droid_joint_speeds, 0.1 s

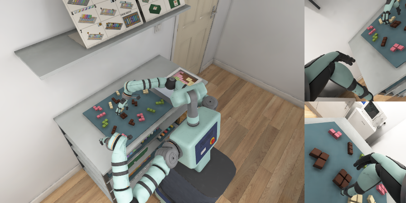R joints 110 22 -72 60 131 -72 -12, 568 141 60, 0 0 -100, 1 100 0, 61, tips 13 2 105, 18 76 105, 4 76 105. L joints -28 84 90 129 138 -118 74, 337 419 197, 0 0 -100, -100 -10 0, 81, tips 13 10 103, 18 -89 104, 3 -90 105. Torso joints 134. Base. Camera -158 653 1134, 45 -50 -74, -73 -69 3

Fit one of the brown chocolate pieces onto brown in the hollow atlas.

[-0.01, 0.01, -0.01, 0.05, -0.02, 0.03, 0.02, 0.26, -0.001, 0.012, 0.004, 0.000, -0.020, 0.000, 0.000, -0.012, 0.000, 0.00, 0.00, 0.01, 0.00, 0.00, 0.00, 0.00, 0.00, 0.000, 0.000, 0.000, 0.000, 0.000, 0.000, 0.000, 0.000, 0.000, 0.000, 0.000, 0.000, 0.00]
